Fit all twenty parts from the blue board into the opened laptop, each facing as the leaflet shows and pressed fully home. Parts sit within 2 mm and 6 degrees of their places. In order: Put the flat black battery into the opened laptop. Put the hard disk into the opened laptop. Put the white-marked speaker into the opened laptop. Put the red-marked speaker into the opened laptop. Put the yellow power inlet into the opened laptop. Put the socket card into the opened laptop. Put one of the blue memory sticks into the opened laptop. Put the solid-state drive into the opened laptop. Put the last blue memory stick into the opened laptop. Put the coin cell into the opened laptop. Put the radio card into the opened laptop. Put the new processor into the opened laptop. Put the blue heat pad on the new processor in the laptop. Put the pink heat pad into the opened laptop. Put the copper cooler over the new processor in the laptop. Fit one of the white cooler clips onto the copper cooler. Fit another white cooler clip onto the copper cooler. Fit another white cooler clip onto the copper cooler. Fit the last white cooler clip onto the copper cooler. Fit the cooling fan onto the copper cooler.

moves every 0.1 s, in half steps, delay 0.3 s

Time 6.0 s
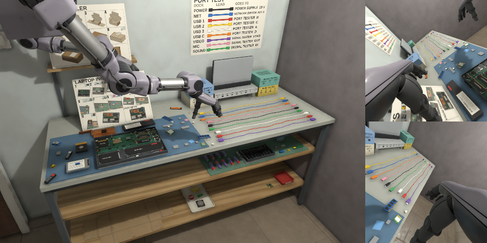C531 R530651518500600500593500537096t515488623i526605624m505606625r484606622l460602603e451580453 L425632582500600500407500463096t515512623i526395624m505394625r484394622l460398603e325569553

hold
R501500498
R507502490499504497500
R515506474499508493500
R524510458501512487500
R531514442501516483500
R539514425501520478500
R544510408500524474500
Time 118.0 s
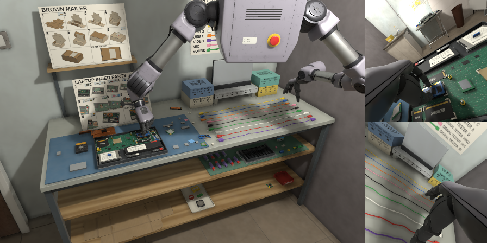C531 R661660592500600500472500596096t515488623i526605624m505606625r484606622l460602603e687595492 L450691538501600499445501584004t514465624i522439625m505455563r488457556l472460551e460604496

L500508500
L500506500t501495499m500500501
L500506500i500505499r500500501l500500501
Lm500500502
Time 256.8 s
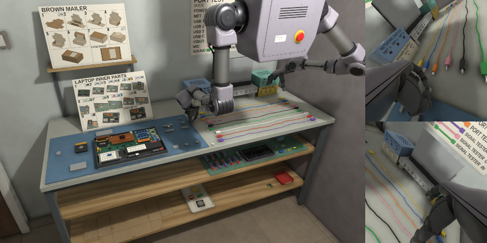C531 R648660627500600500440500580096t515488623i526605624m505606625r484606622l460602603e708595542 L517697584500600500460500409002t515466608i522444609m505455564r488458558l473461553e545626497

L500486500
hold
L500500500
hold
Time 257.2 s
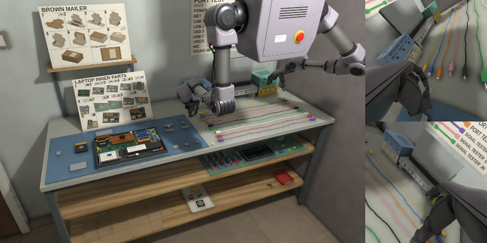C531 R648660627500600500440500580096t515488623i526605624m505606625r484606622l460602603e708595542 L517690584500600500460500408002t515466608i522444609m505455564r488458558l472461553e546626496

hold
hold
L486500492500498500500
L469500480
L447500462500496500500
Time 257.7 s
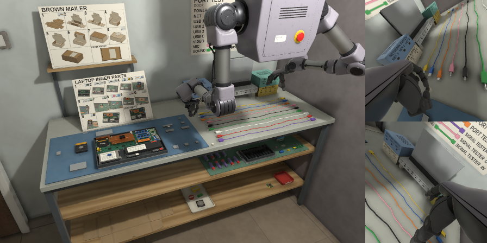C531 R648660627500600500440500580096t515488623i526605624m505606625r484606622l460602603e708595542 L517690584500600500460500409002t515466608i522444609m505455564r488458558l472461553e546626496

L430500450500494500500
L416500442500492500500
L412500441502492501500
L415500440502492501500
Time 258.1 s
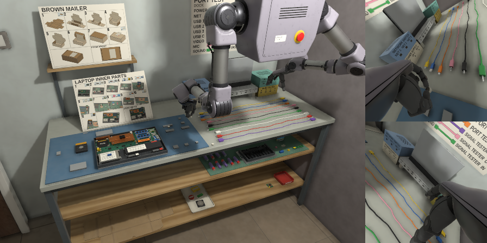C531 R648660628500600500440500580096t515488623i526605624m505606625r484606622l460602603e708595542 L509690578500600500462500408002t516466608i522444609m505455564r488458558l472461553e535625488

L411500438500492500500
L412500441500492500500
L410500440500492500500
L413500439500492500500
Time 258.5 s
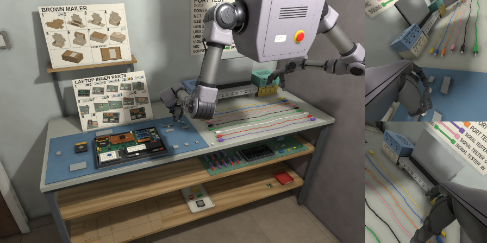C531 R648660627500600500440500580096t515488623i526605624m505606625r484606622l460602603e708595542 L491690565499600500467500405002t516466608i522444609m505455564r488458558l472461553e515618474

L411500438501492503500
L413500439501492503500
L412500441500492500500
L412500441500492500500t500495498
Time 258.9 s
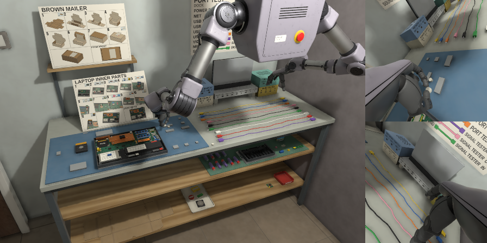C531 R648660627500600500440500580096t515488623i526605624m505606625r484606622l460602603e708595542 L472690552499600500473500404002t516466608i522444609m505455564r488458558l472461553e497605465

L410500440500492500500
L415500440500492500500
L422500447500492500500
L441500460
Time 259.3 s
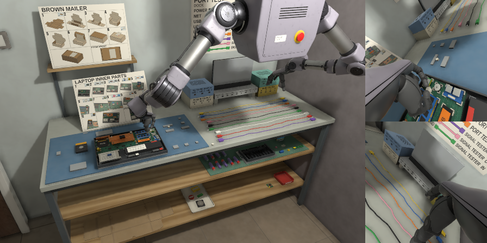C531 R648660627500600500440500580096t515488623i526605624m505606625r484606622l460602603e708595542 L452690539499600500479500402002t515466608i522444609m505455564r488458558l472461553e484593464

L463500475500496500500
L483500488
hold
L500500500
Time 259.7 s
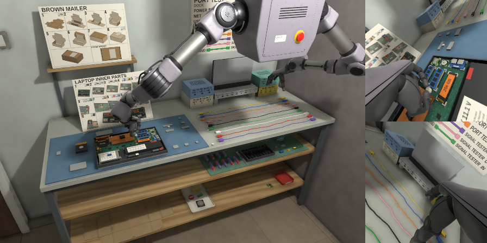C531 R648660627500600500440500580096t515488623i526605624m505606625r484606622l460602603e708595542 L438690529499600501483500401002t515466608i522444609m505455564r488458558l472461553e478589466

hold
hold
hold
hold
L500504500
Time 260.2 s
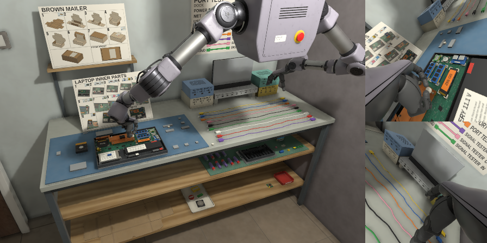C531 R648660627500600500440500580096t515488623i526605624m505606625r484606622l460602603e708595542 L436690528499600500484500401002t515466608i522444609m505455564r488458558l472461553e478589466

L501510498498500499500t501496499m500500501
L501514498
L500514500499498497500
L500512500
L500510500i500503499
L501510498
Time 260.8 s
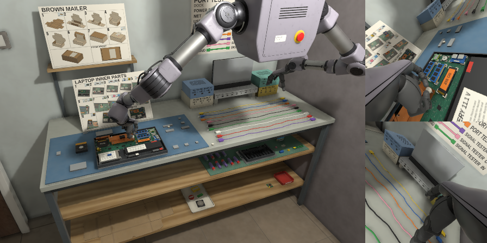C531 R648660627500600500440500580096t515488623i526605624m505606625r484606622l460602603e708595542 L436692528499600500484500401002t515466609i522444609m505455565r488458558l472461553e479592468

L500510500
L500508500
L500508500
hold
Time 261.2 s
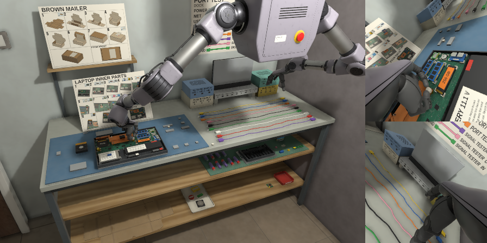C531 R648660627500600500440500580096t515488623i526605624m505606625r484606622l460602603e708595542 L436694528500600500485500401001t515466609i522444610m505455565r488458558l472461553e480593469

hold
L501502498
L501498498
L501498498
L500496500
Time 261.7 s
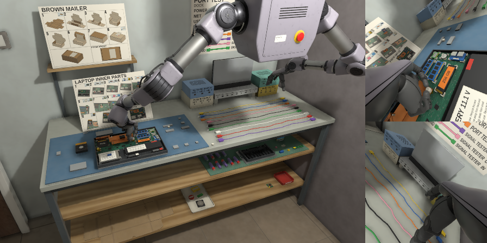C531 R648660627500600500440500580096t515488623i526605624m505606625r484606622l460602603e708595542 L436694528500600500485500401002t515466608i522444609m505455565r488458558l472461553e480594470

L500492500
L500492500i500505498m500501501r500500501l500500501
L500494500
Lt500498499
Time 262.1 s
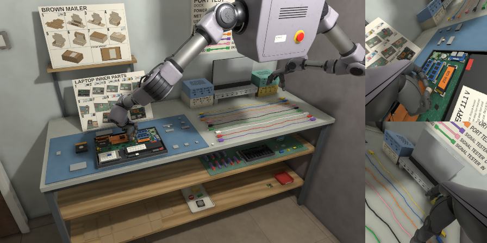C531 R648660627500600500440500580096t515488623i526605624m505606625r484606622l460602603e708595542 L436694528500600500485500401001t515465609i522444610m505455565r488458558l472461553e480593469

Lt500499501i500497501m500501508r500502507l501502506
Lt500500501
Lm500500506r500501506l500501505
Lm500499503
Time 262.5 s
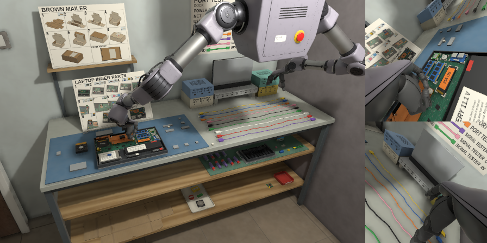C531 R648660627500600500440500580096t515488623i526605624m505606625r484606622l460602603e708595542 L436693528500600500485500401000t516462607i521449608m505456566r488458559l473461554e480592468

hold
Lm500500501
L502500501t500502500i500498500
L506496501500502500500t500506500i501494500
L518492499500504500500t500509500i501491500
